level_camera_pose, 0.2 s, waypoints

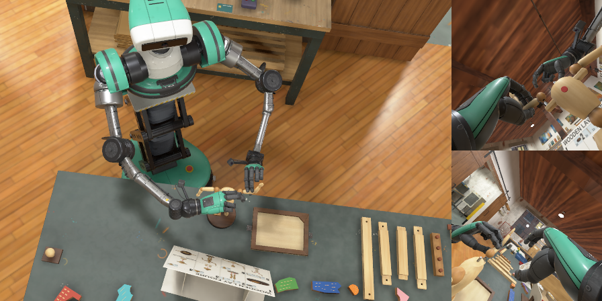R 209 1679 605, 79 61 7, 59 -79 18, 62, tips 15 8 125, 23 85 125, 7 85 125, -10 40 66, -22 39 60. L 278 1730 676, -1 -4 -100, 23 97 -4, 10, tips 16 -33 125, 24 -58 126, 6 -58 125, -10 -43 56, -22 -42 51. Base. Camera 2926, 9 90 44, 99 -11 0
R552920401579561507559421518062t500500500i500500500m500500500r500500500l500500500 L569933419499496400523597496010t500500500i500500500m500500500r500500500l500500500 B500500500

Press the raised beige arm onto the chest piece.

L569933419499499400524597498000t502487496i499507498m500505498
